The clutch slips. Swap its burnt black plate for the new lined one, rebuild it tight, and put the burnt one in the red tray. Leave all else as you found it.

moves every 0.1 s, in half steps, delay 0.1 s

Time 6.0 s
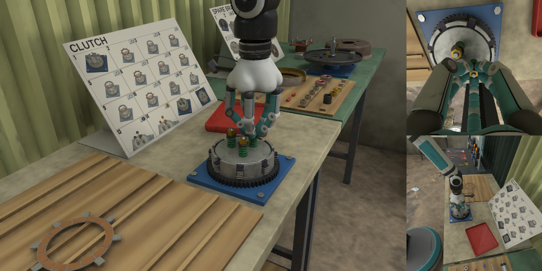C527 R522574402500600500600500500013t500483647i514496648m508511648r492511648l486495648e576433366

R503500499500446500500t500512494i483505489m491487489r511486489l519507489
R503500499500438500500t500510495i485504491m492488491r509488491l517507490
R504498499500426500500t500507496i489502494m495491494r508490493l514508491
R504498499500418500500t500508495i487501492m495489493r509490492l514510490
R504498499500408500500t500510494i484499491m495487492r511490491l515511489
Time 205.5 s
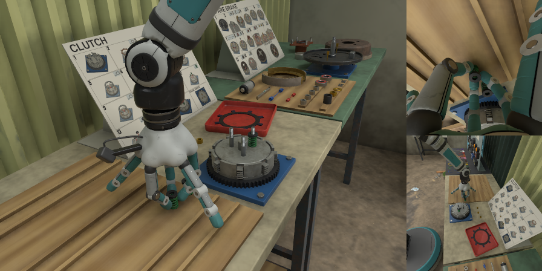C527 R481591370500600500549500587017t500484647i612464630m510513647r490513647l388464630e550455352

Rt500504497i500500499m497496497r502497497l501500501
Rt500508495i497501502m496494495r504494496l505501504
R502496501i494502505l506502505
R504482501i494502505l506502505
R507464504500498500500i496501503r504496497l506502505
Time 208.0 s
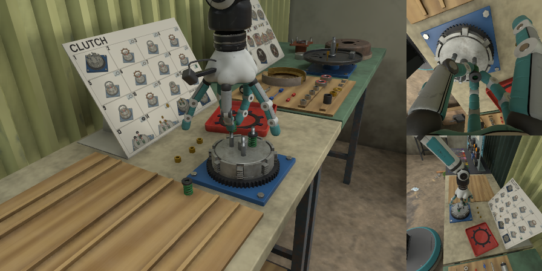C527 R511571402500600500525500597014t500486646i590471645m509512646r491512646l410471645e572435365

R502522501
R502520501
R502522501
R504522501
R504514501
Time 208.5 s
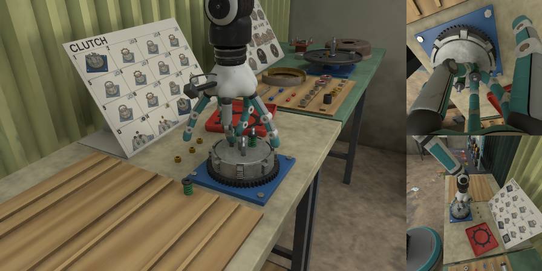C527 R511577402500600500525500597014t500486646i590471645m509512646r492512646l410471645e569439367

hold
R503498499
Rt500508496m496494497r502496498
hold
hold
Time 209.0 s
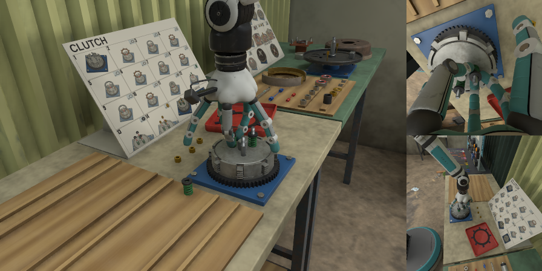C527 R511579402500600500525500597014t500486646i590471645m509513647r492512646l410471645e568440367

Rt500504498m498497498r501498499
Rt500499500m500500499r501500500
Rm500500499r500501500
Rt500499500m500501500
Rt500499500m500501500r499501500
R502500501t500499500m501501500
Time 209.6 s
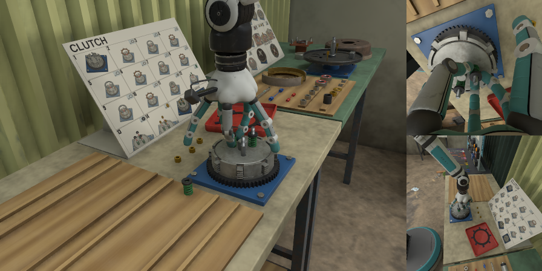C527 R511579402500600500525500597017t500484647i590471645m510514647r491513646l410471645e568440367

Rt500495500i502500499m503504500r497504500l498499499
Rt500493500i512496493m504505500r496505500l488496493
Ri513496492m503504500r496504500l487496492
Ri513496492l487496492
Ri512496491l488496491
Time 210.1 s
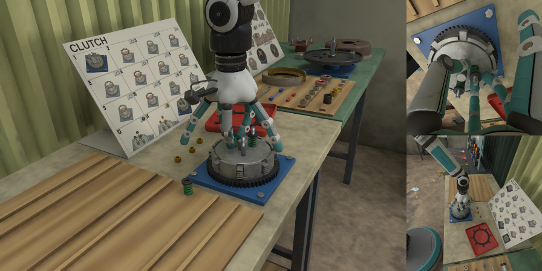C527 R511579402500600500525500597028t500478647i598468640m513518647r488518646l402468640e568440367

Ri510497492l490496492
R502490501i507497494
R502474501l496499496
R502456501
R503444499
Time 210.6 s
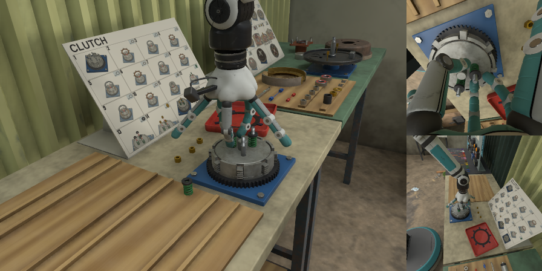C527 R511577402500600500525500597031t500477647i612463630m514519647r487519646l389464630e569439366

R488450484500490500500
R460468460500474500500
R437494439500464500500
R426520427500464500500
R428536427498468499500
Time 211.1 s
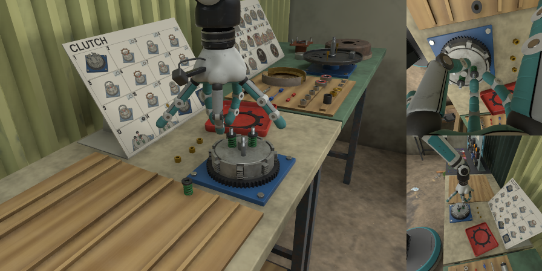C527 R503568395500600501510499600031t500477647i613463629m514519647r487519646l387464629e570436361

R436544436498468499500
R452544452499472502500
R472538470499480502500
R488524486499488502500
hold
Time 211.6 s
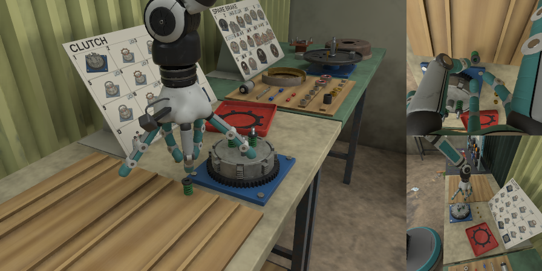C527 R488579380501600500484500599031t500477647i613463629m514519647r487519646l387464629e558446356

hold
hold
R502516501
R502532501
R502542501
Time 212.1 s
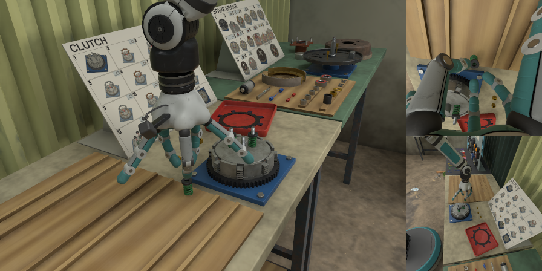C527 R487581379500600500481500598031t500477647i613463629m514519647r487519646l387464629e556448356

R502538501
R504530499
R504520499
R502508501
R502502501
